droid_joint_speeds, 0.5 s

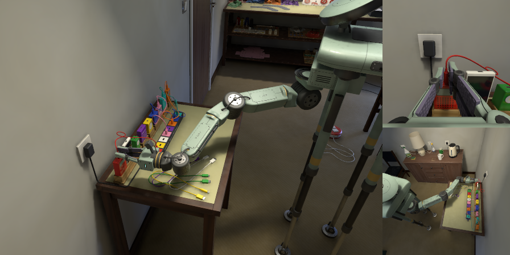R joints -36 92 -114 49 13 -72 -73, 817 627 135, 98 19 0, 19 -98 0, 10. Torso joints 604. Base. Camera 200 1275 872, 35 -73 -58, -90 -43 0

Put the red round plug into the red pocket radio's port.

[0.01, 0.09, -0.06, 0.06, 0.09, -0.02, 0.00, 1.00, 0.001, 0.000, 0.000, 0.000]
